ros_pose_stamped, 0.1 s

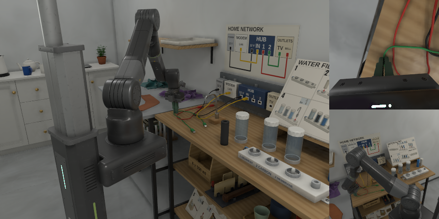R 590 219 813, 10 1 -100, 15 -99 0, 3. Base. Camera -503 -806 1344, 66 68 -33, 71 -71 -3
pose: {position: {x: 0.5897, y: 0.2191, z: 0.8129}, orientation: {x: -0.996, y: -0.077, z: -0.049, w: 0.003}}
gripper: {position: 0.0028}
base: {forward: 0.0000, left: 0.0000, turn_left: 0.000}

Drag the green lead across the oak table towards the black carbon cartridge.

pose: {position: {x: 0.5896, y: 0.2196, z: 0.8140}, orientation: {x: -0.996, y: -0.077, z: -0.050, w: 0.004}}
gripper: {position: 0.0000}
base: {forward: 0.0001, left: 0.0000, turn_left: 0.000}
